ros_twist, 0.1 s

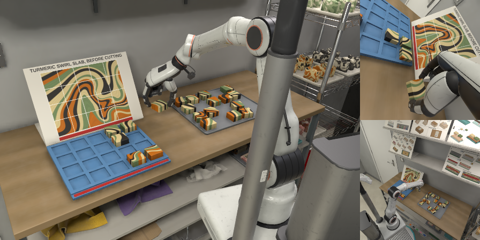R 626 197 93, 18 -6 -98, 26 97 -1, 43, tips 21 22 176, 21 110 178, 9 62 94, -14 59 84, -31 58 76. Base. Camera -507 507 724, 80 -29 -52, -32 -95 4

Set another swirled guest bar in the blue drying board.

twist: {linear: {x: -0.072, y: 0.222, z: 0.005}, angular: {x: 0.00, y: 0.00, z: 1.10}}
gripper: {position: 0.028}
thumb: {thumb_x: 0.000, thumb_y: 0.000, thumb_z: 0.000}
index: {index_x: 0.000, index_y: 0.000, index_z: 0.000}
middle: {middle_x: 0.000, middle_y: 0.000, middle_z: 0.000}
ring: {ring_x: 0.000, ring_y: 0.000, ring_z: 0.000}
little: {little_x: 0.000, little_y: 0.000, little_z: 0.000}
cmd_vel: {linear: {x: 0.000, y: 0.000}, angular: {z: 0.00}}
